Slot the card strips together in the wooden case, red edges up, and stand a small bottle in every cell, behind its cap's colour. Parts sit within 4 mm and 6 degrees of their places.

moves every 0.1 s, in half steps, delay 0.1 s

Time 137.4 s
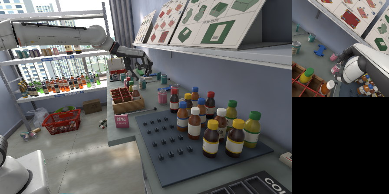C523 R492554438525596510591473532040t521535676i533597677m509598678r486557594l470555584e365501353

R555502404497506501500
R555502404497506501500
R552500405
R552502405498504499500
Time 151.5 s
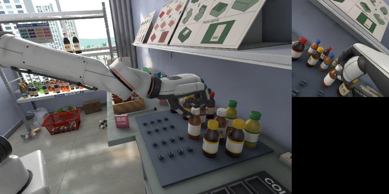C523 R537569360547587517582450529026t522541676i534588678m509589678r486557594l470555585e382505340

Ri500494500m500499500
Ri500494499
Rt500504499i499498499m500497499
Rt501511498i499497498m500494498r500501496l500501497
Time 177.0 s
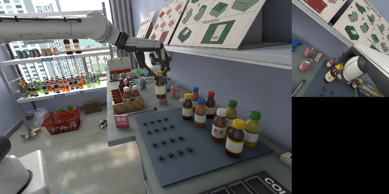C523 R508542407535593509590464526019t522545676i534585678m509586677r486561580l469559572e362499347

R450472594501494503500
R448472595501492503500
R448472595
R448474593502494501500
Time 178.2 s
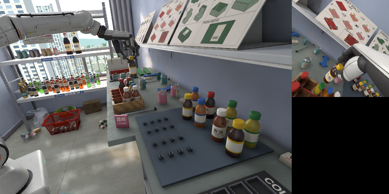C523 R471532468532594512588466534019t522545676i534585678m509586677r486561580l469559572e364502362

R464506546
R479506524
hold
hold
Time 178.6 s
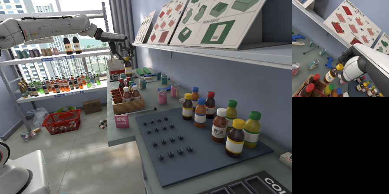C523 R466534476532594512588466534019t522545676i534585678m509586677r486561580l469559572e364503365

hold
hold
hold
R500496494
hold
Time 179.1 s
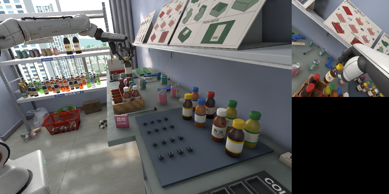C523 R466534475531594512588466535019t522545676i534585678m509586677r486561580l469559572e364503365

hold
hold
R497512497
R498530495
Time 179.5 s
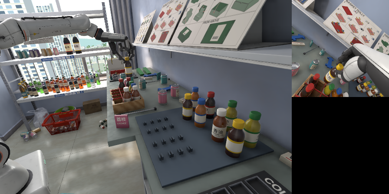C523 R467534475531594513588466535019t522545676i534585678m509586677r486561580l469559572e364503364

R499548497
R499554497
R499560497
R499560497
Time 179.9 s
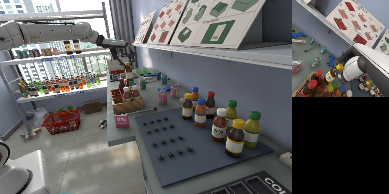C523 R466546475531594512588466535019t522545676i534585678m509586677r486561580l469559572e363502363

R499552497
R499544497
R499546497
R499554497
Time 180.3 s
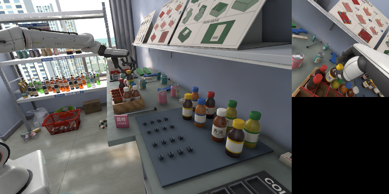C523 R467557475531594513588466535019t522545676i534585678m509586677r486561580l469559572e364502363

R499552497
R499542497
R499530497
R499520497
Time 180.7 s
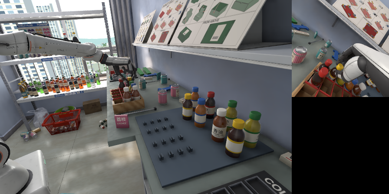C523 R466569475531594512588466535019t522545676i534585678m509586677r486561580l469559572e364503364

hold
R500500496
hold
hold
Rt500512496i499494498m499494498
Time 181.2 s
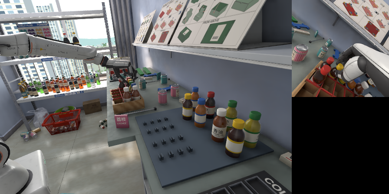C523 R466570475531594513588466535019t521545676i534585678m509586677r486561580l469559572e364503364

Rt500504499i500498499m500498499
R499498497t500499500i500501500m500501500
R499496497t500499500i500501500
R499484497t500498500i500502500m500502500
R499470497t500498500i500502500m500502500
R499458497t500495500i500507500m500506500r500499502l500499502
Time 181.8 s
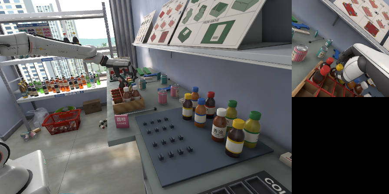C523 R466567475531594512588466535025t521541677i534588678m509589677r486561580l469559572e364502364

R502456496t500492500i499510500m500508500r500498506l501497504
R509458484t500495500r500498505l501497507
R517460470i500504500r500498509l501499505
R530460449501500498500l500500503
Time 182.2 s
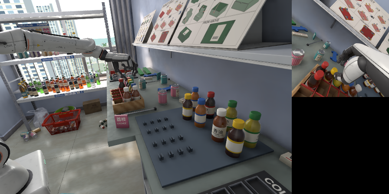C523 R468559472531594512588466535040t521535676i533597678m509597678r486558587l469556579e363502362

R544462430r500499506l500500502
R554468416501498498500l500500502
R558478412502496496500r500500502l501500502
R559482410502496494500l501500502
